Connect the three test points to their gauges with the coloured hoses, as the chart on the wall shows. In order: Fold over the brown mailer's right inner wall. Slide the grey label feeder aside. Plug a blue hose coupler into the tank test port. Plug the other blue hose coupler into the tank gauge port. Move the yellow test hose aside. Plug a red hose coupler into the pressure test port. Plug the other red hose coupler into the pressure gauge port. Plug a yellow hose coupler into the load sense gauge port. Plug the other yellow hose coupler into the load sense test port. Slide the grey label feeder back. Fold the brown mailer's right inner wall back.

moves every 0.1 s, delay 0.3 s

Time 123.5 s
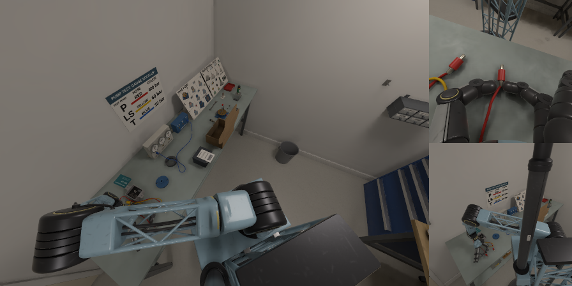C553 R405742281565571474474488404010t500481657i530623658m500514660r470623658e414600259

Rt500504501
Rt500504501
hold
Rt500503501
Rt500503501
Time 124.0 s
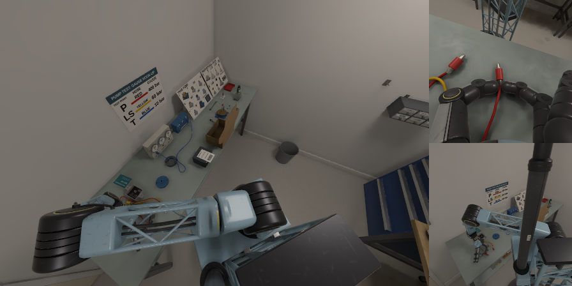C553 R405742281565571474474488404004t500485657i530623658m500512660r470623658e414600259

Rt500503501
Rt500500499i500501499m500496498r500501499
Rt500501499i500499501m500494498r500499501
Ri500498502r500498502
Ri500497502m500495498
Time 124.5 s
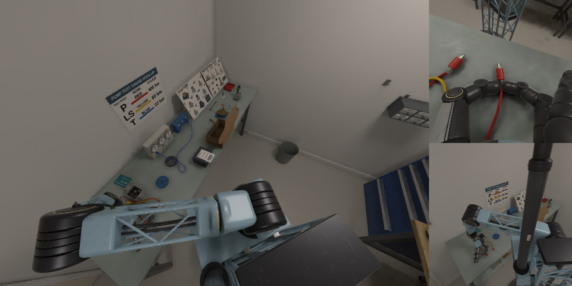C553 R404742281565571473474488404002t500489657i530623658m500514660r470623658e414600259

Ri500497502m500495497r500497503
Rt500503499i500498502m500494497r500496503
Ri500494505m500493497r500495504
R501501499t500504498i500493505m500492496
R501498499i500496503r500492506
